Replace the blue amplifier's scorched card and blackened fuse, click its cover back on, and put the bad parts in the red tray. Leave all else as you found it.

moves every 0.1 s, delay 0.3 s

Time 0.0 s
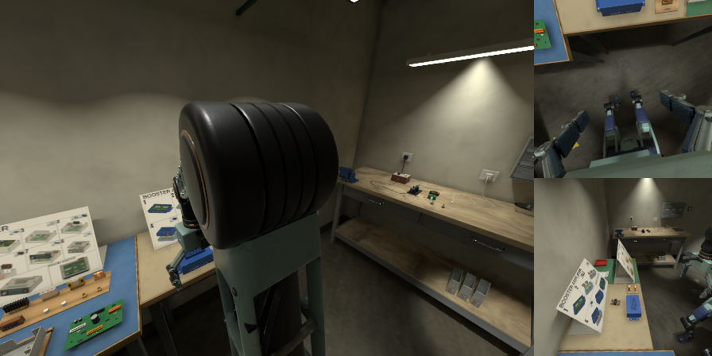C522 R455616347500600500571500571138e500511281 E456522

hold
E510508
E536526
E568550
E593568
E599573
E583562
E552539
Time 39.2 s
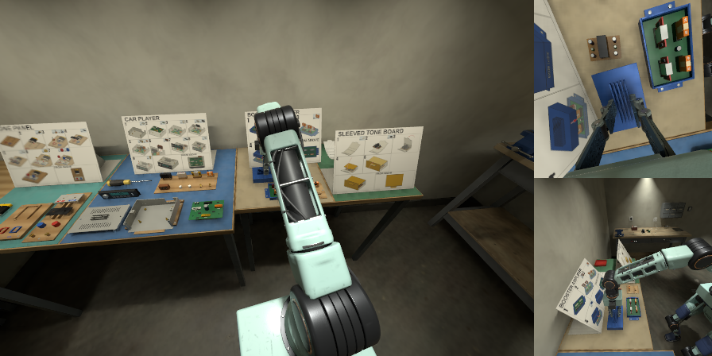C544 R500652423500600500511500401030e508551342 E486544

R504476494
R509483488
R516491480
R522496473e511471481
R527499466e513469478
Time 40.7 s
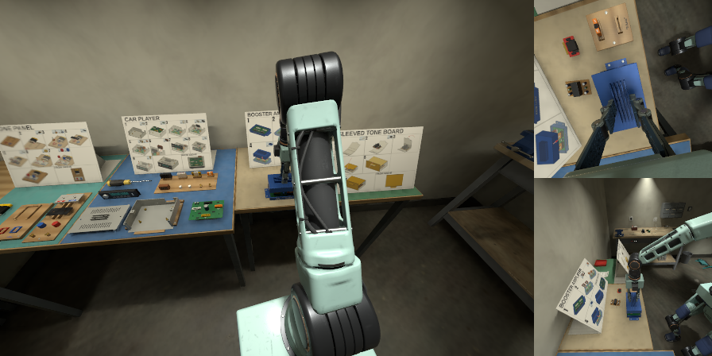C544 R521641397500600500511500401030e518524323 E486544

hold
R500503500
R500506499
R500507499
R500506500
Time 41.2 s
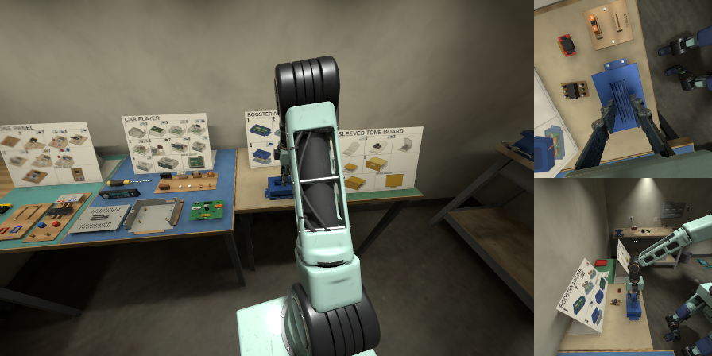C544 R521644396500600500511500401030e518525324 E486544

R501507500
R500509500
R500511500
R500515500
R500516500
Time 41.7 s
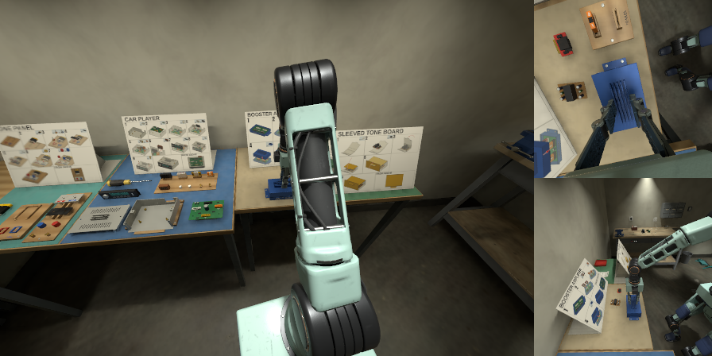C544 R522648396500600500511500401030e518526326 E486544

hold
hold
R500506500
R500498500
R500496500
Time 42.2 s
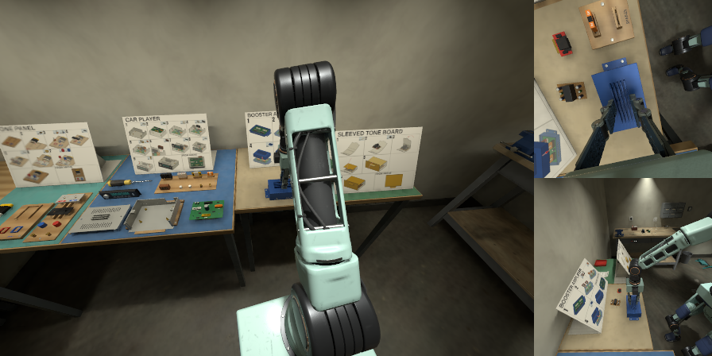C544 R522648397500600500511500401030e517527327 E486544

hold
hold
R500498500500501500518
R500500500
R500501500
hold
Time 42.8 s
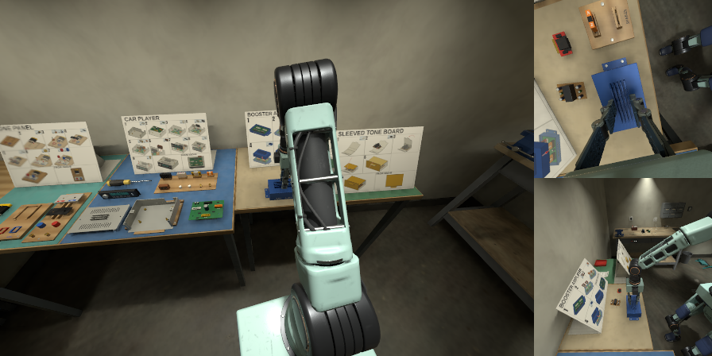C544 R522648396500600500511500401030e518526325 E486544

hold
hold
hold
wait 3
R500500499
hold
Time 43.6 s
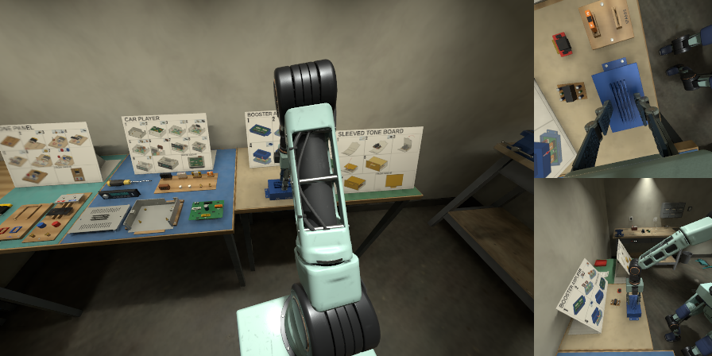C544 R522648396500600500510500401048e517526326 E486544

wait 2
R500491500
R501483501
R505480504
R511484509
R520490516
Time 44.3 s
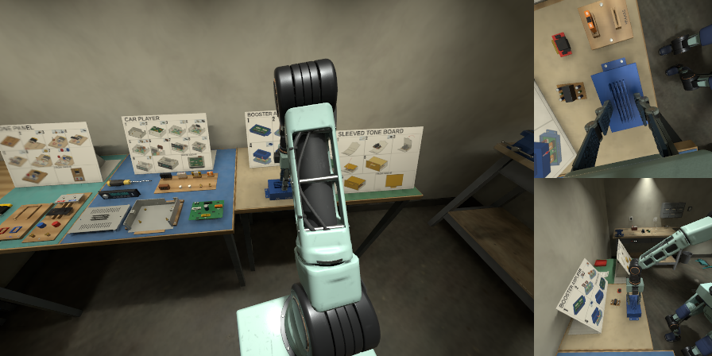C544 R522647396500600500510500401048e518525325 E486544

R527497521
R534500527
R538501532
R540500533
R540500532
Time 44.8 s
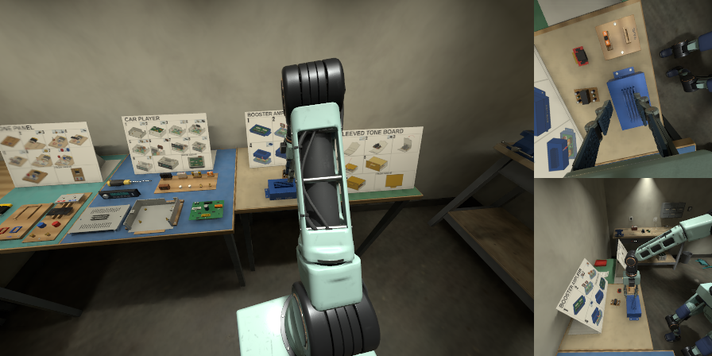C544 R529640403500600500510500400048e521527327 E486544

R535500528
R528503523501499499500
R520508517
R514513512
R507518506
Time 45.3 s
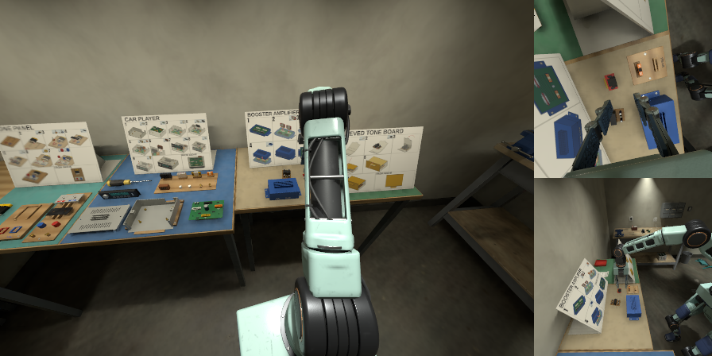C544 R550640419499600499510499401048e532541339 E486544

R502520502
R500513500
hold
R500500500
hold
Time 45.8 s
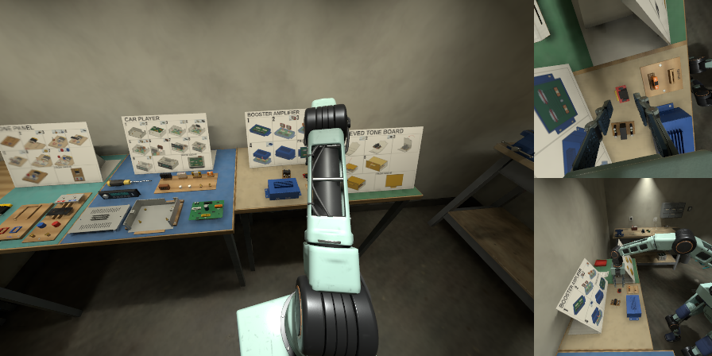C544 R556648425500600500511500401048e536550344 E486544

R499502500
R499508501500501500500
R499516502
R500520502
R500519501
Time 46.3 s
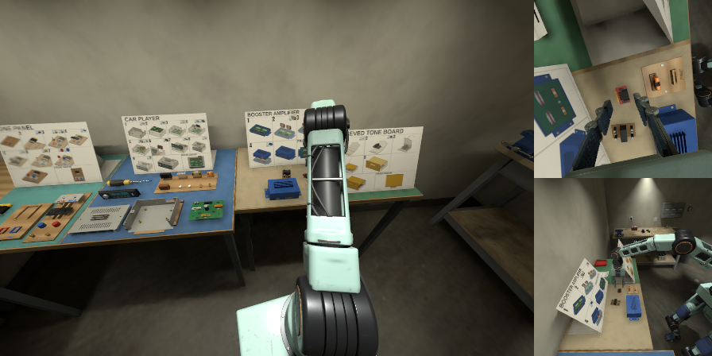C544 R556649425500600500511500401048e536551345 E486544

R500517500
R500515500
R500509500
hold
hold
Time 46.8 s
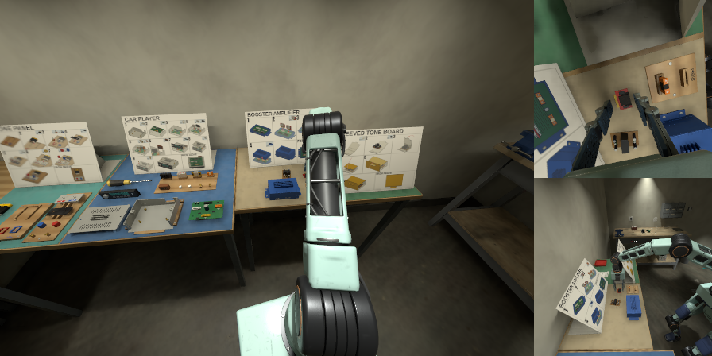C544 R556658426500600500510500401048e536555347 E486544

R500500500500500500460
R500500500500500500460
R500500500500500500460
R500500500500500500465
hold
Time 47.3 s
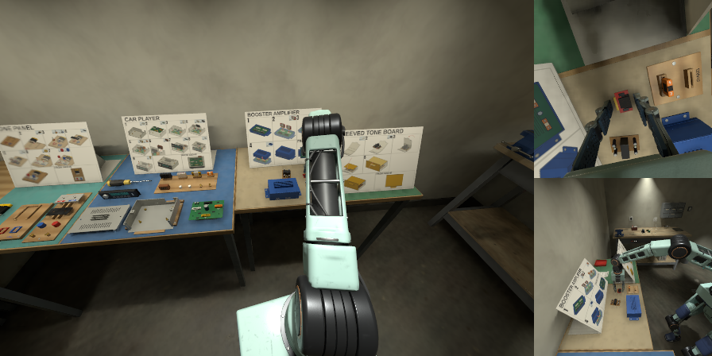C544 R556661426500600500510500401045e536556347 E486544

hold
hold
hold
hold
hold
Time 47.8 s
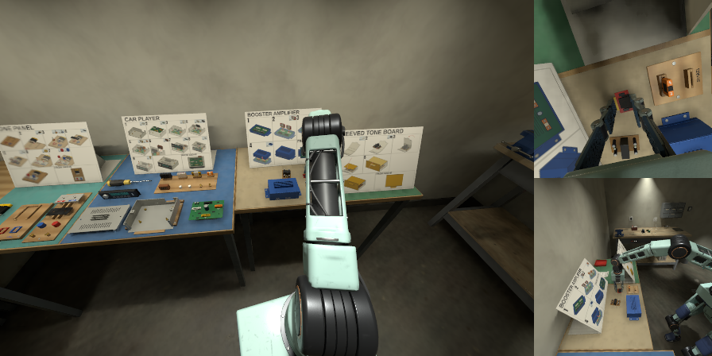C544 R556661426500600500510500401032e536556347 E486544

R500487500
R499473500
R496459497
R493451494
R487448490
R483450486
R481451485
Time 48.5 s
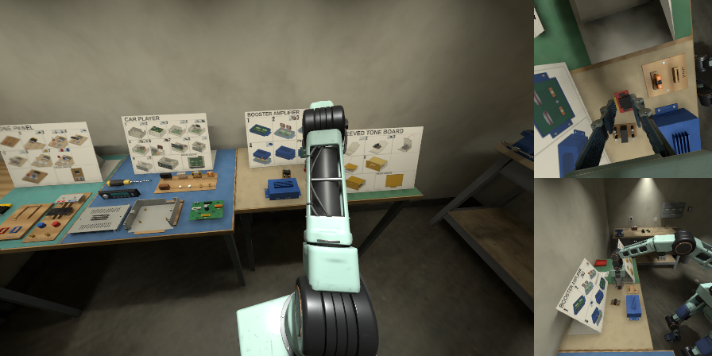C544 R555647425500600501510501401032e535551344 E486544

R480451485
R480450485
R480450485
R480450485
R480451485
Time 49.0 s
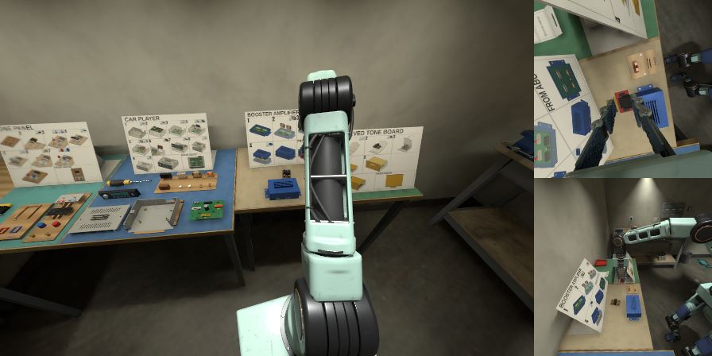C544 R545620417500600501510501400032e529534334 E486544

R481451485
R482453485
R485461488
R488472492
R494486496
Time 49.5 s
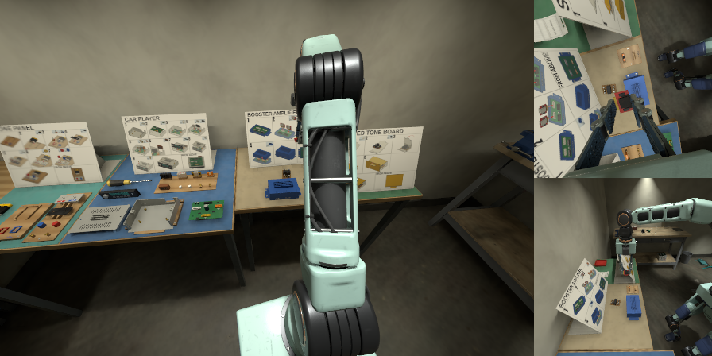C544 R535593409500600501510501400032e525522322 E486544

R498495499
R500500500
hold
hold
B500499500
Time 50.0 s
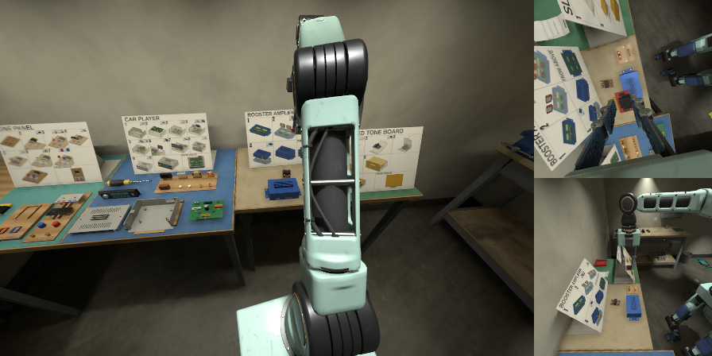C544 R531582406500600500510500400032e524519319 E486544

B500497500
B500494500
B501491500
B502488500
B502486500
B502483500
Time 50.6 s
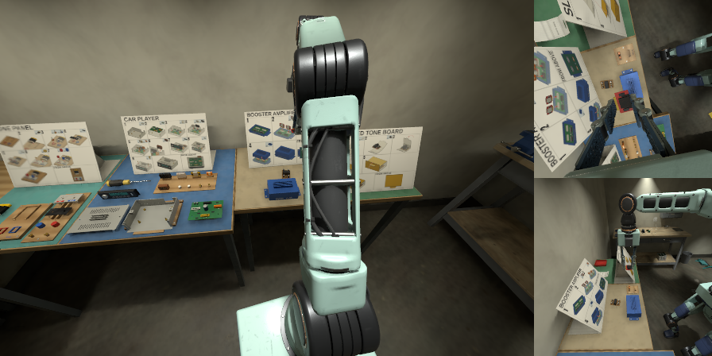C544 R531582406500600500510500400032e524519319 E486544

B503481500
B503479500
B503477500
B503475500
B504473500
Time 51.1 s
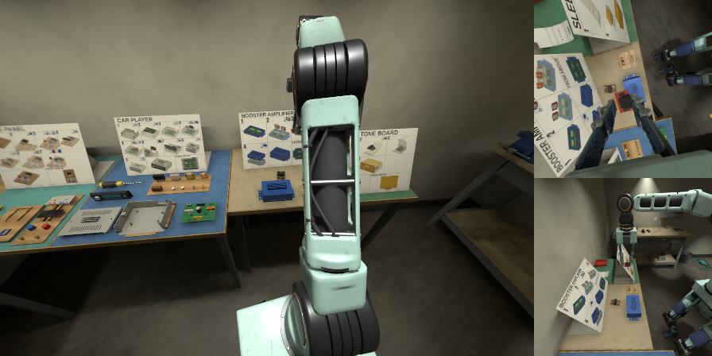C544 R531582406500600500510500400032e524519319 E486544

B504471500
B505469500
B505468500
B505466500
B505465500
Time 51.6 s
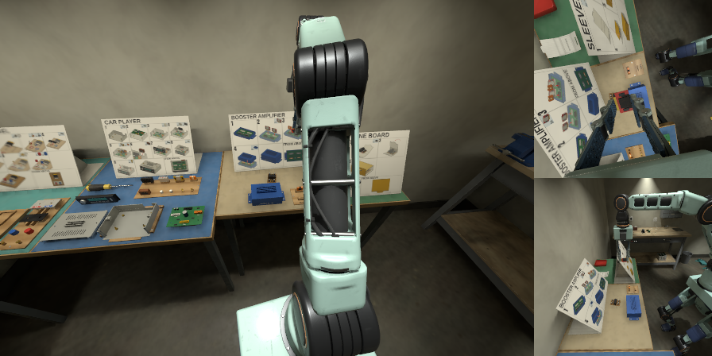C544 R531582406500600500510500400032e524519319 E486544

B505463500
B505463500
B505462500
B505461500
B506460500
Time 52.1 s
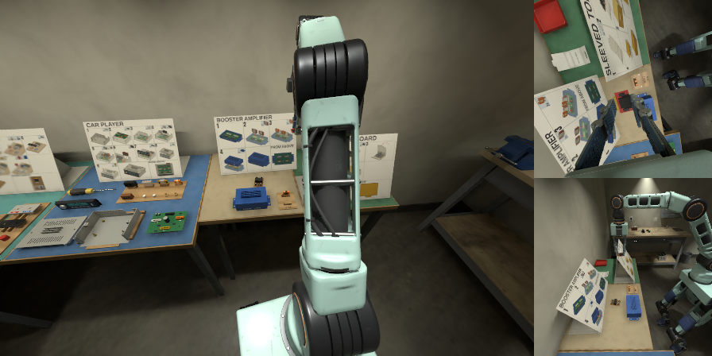C544 R531582406500600500510500400032e524519319 E486544

B506460500
B506461500
B505461500
B505460501
B506460501
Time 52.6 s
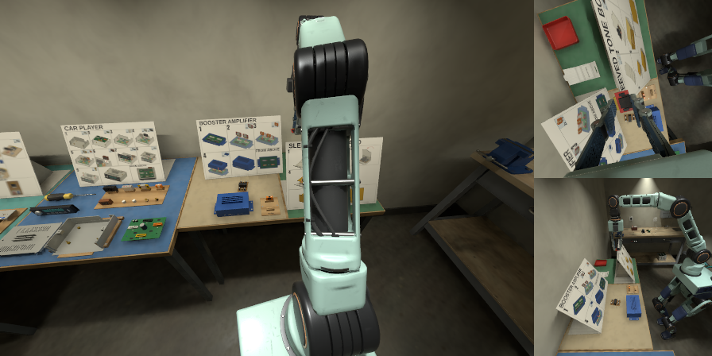C544 R531582406500600500510500400032e524519319 E486544

B506461500
B505462499
B505462500
B505463500
B505464500
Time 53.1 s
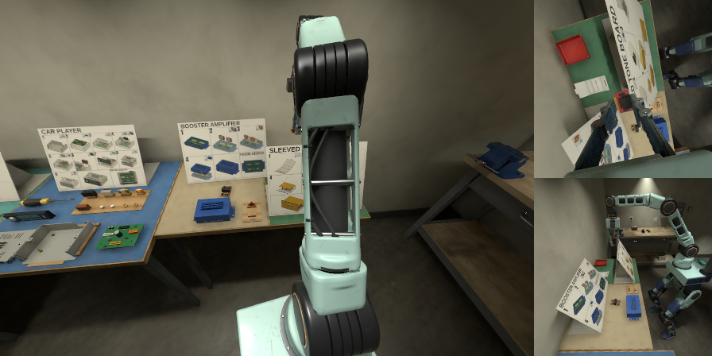C544 R531582406500600500510500400032e524519318 E486544

B505466500
B505467500
B505469500
B504470500
B504472500
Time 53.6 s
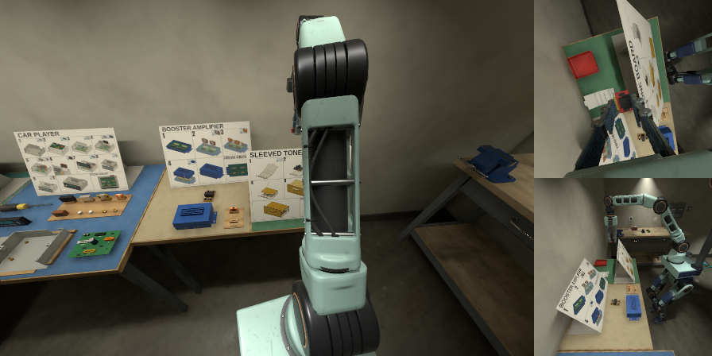C544 R531582406500600500510500400032e524519319 E486544

B504474500
B503477500
B503479500
B503481500
B502482500
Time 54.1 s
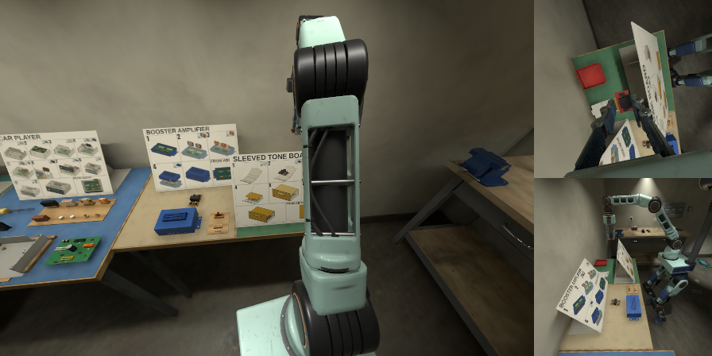C544 R531582406500600500510500400032e523519319 E486544

B502485500
B502488500
B502490500
B501493500
B500495500
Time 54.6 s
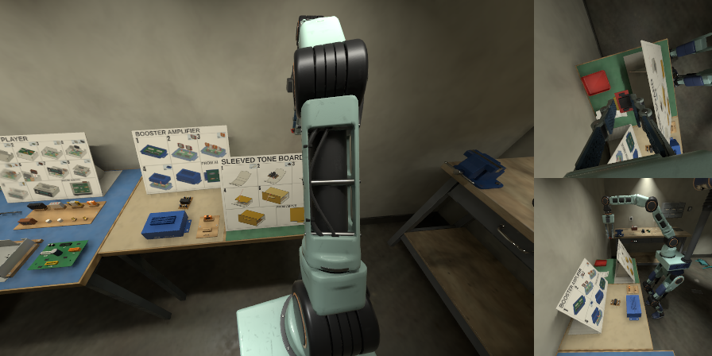C544 R531582406500600500510500400032e523519319 E486544

hold
hold
hold
R499511505
R498524511501500500500
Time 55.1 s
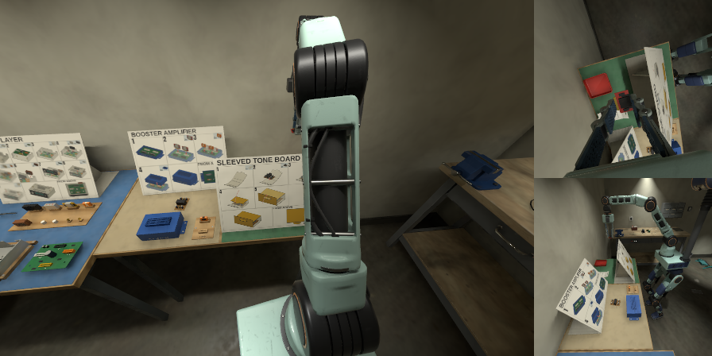C544 R531582406500600500510500400032e524519319 E486544

R496537518
R495544521502500500500
R496548523503500500500
R496549523503500501500
R495550523503500501500
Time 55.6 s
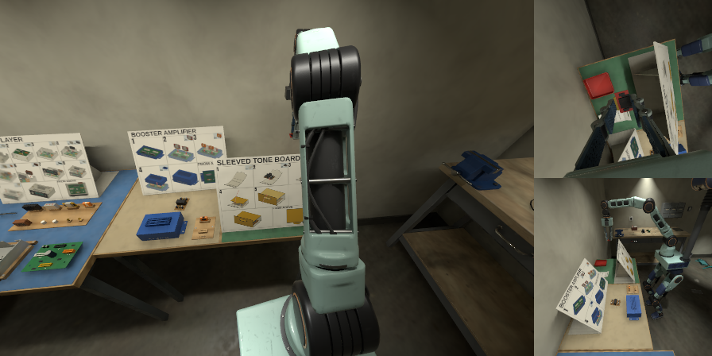C544 R530592410500600500510500400032e523522322 E486544

R495550524503500500500
R496549523503499500500
R496549523503499500500
R496548523503500500500
R495547523
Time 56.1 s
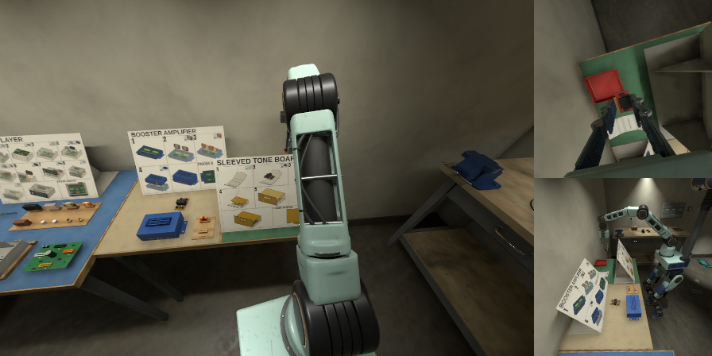C544 R527619423500600504510504401032e522534333 E486544

R496539519502500501500
R498528514503500501500
R499514507
hold
hold
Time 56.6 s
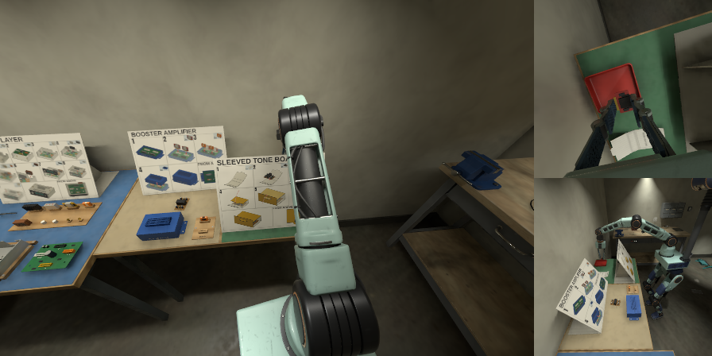C544 R525644434499600507511507401032e521551344 E486544

hold
hold
hold
R500499501
hold
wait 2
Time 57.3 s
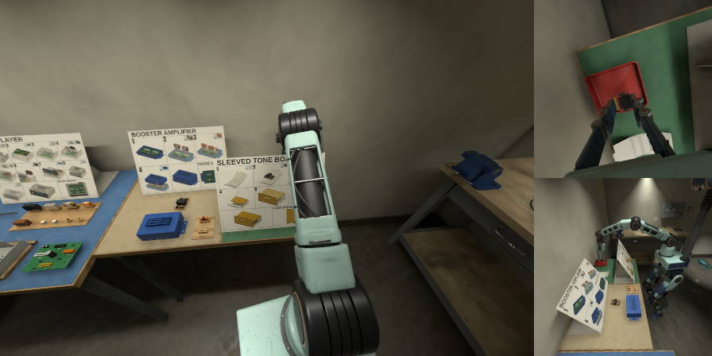C544 R524647436499600509511509401032e521553345 E486544

R499508501
R498516501
R498523501
R499523500
R500519500
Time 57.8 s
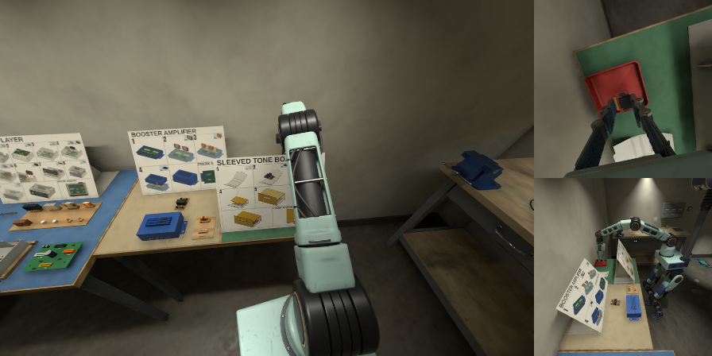C544 R524649437499600509511509401032e521554346 E486544

R500512500500500500512
R500506500
hold
hold
hold
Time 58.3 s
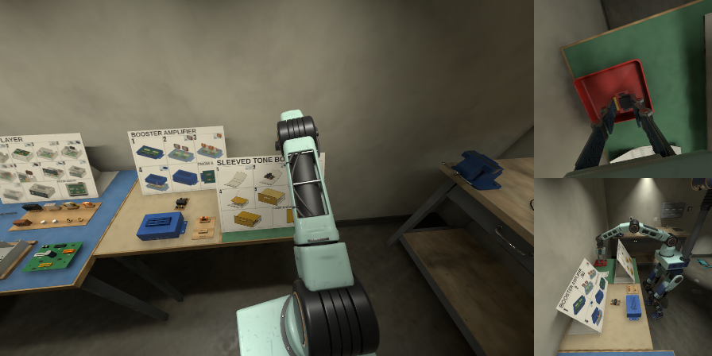C544 R524659436499600509511509401035e521559348 E486544

hold
R500489500
R500477500
R498470499
R494470497500500500497
R487476494499500500500
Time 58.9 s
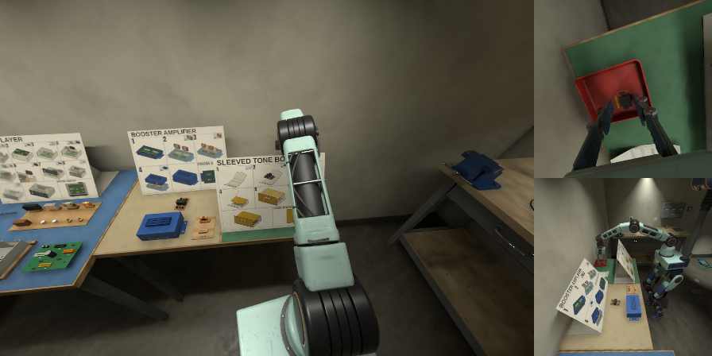C544 R524656436499600509511509401044e521558348 E486544

R479481490498500500493
R468487486498500499500
R459491482498500499489
R454492480497500500500
R454492479497500500486
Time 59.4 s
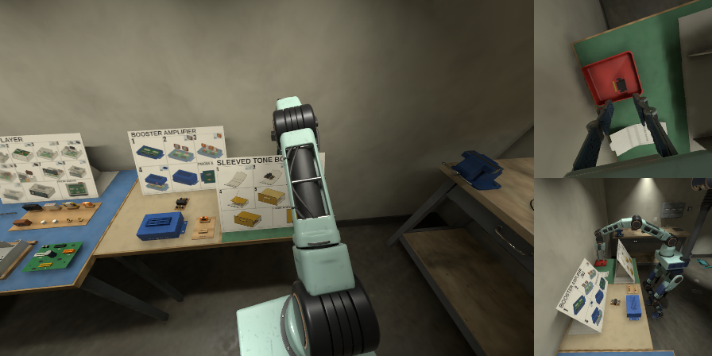C544 R517643433499600508510508401044e518550344 E486544

R453492478497500500500
R452491478498500500496
R452492480497500500500
R451493480497500500500
R451495481
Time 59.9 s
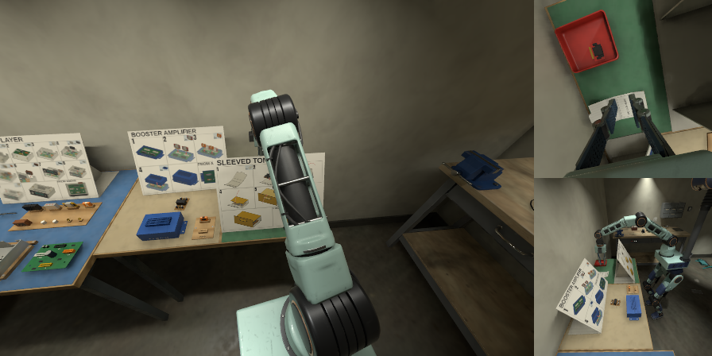C544 R492638422499600504510504401026e506543337 E486544

R451496482498500500500
R450497483
R450498485499500500497
R450498485
R450500485
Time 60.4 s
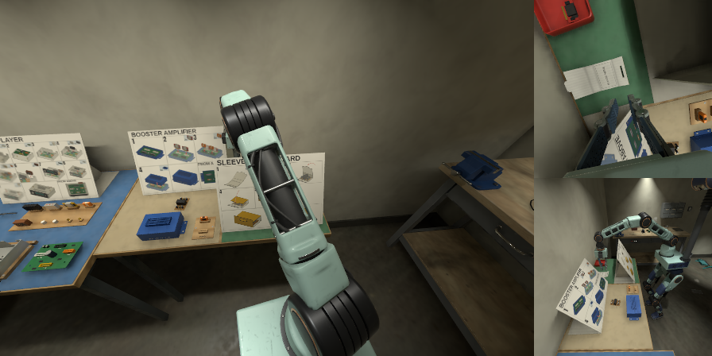C544 R465635411500600500510500401024e494542331 E486544

R453501483
R458502479
R467504471
R476506463
R488507458
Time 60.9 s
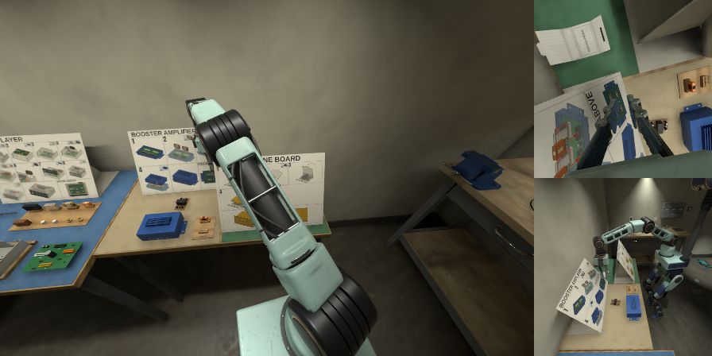C544 R439635402501600500510500401021e482548328 E486544

R497508454
R504510451
R507511449
R509512450
R510514452
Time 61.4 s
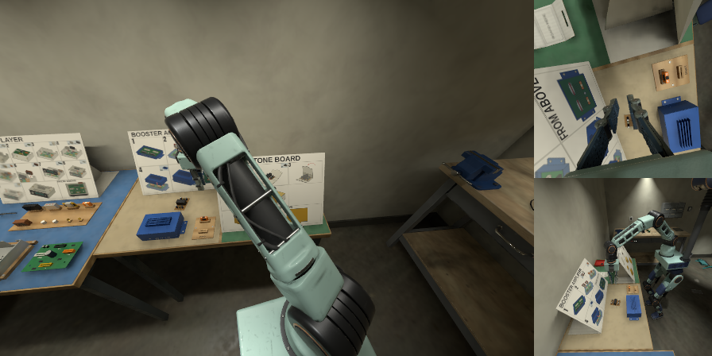C544 R431639380500600500510500401021e477538315 E486544

R509512462
R506510473
R504506486
R501502495
hold
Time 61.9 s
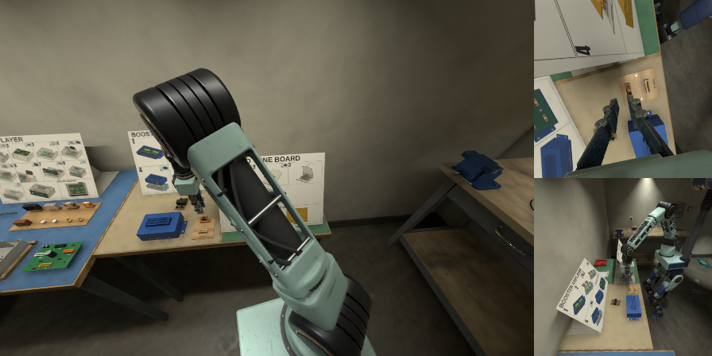C544 R436646356500600500510500401021e480525301 E486544

hold
R501509499500501500500
R502519499
R501523499
R500520499
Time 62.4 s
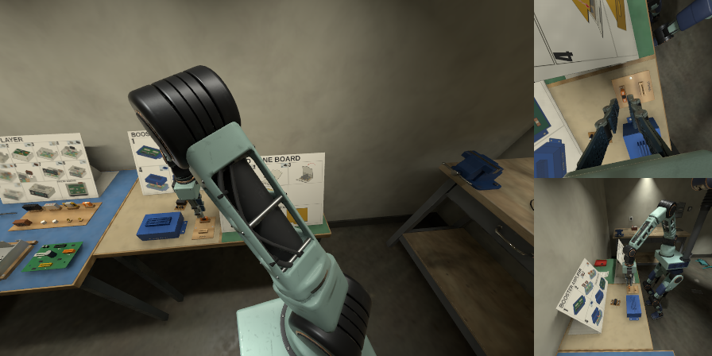C544 R436647354500600500510500401021e480524299 E486544

R500511499
R500503500
hold
R500500500500500500479
hold
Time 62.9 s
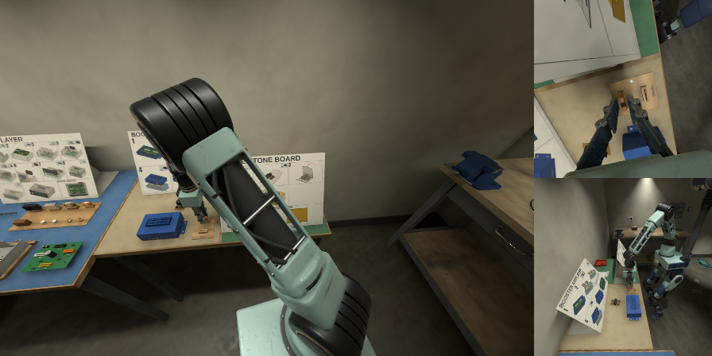C544 R437656353500600500510500400021e477527302 E486544

hold
hold
hold
hold
hold
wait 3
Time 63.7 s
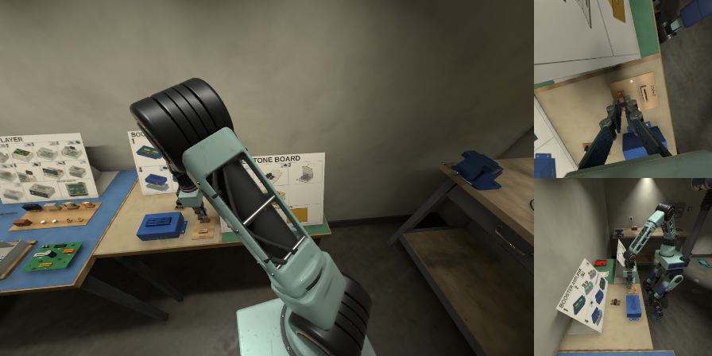C544 R437656353500600500510500400008e477527302 E486544

hold
hold
R500489500
R500477501
R500473504
R499476509
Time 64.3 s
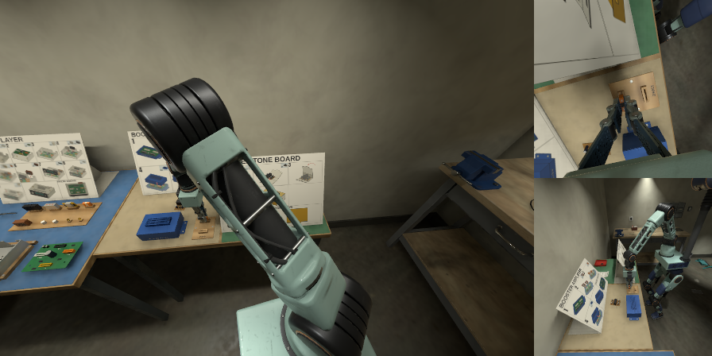C544 R437656353500600500510500400008e477527302 E486544

R496483519
R494488530
R493491541
R492490549
R491489552
